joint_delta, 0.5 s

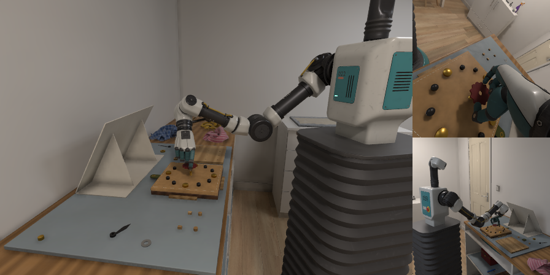R joints 42 8 74 46 -109 -74, 545 -188 84, 0 0 -100, 5 100 0, 31, tips 15 15 110, 16 79 112, 7 45 63, -10 43 56, -22 42 51. Torso joints 391. Base. Camera 635 620 434, -18 -94 -28, -98 19 0

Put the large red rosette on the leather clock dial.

R488510520510501514485t500505499i501495499m500500501r500500500l500500500 B500500500
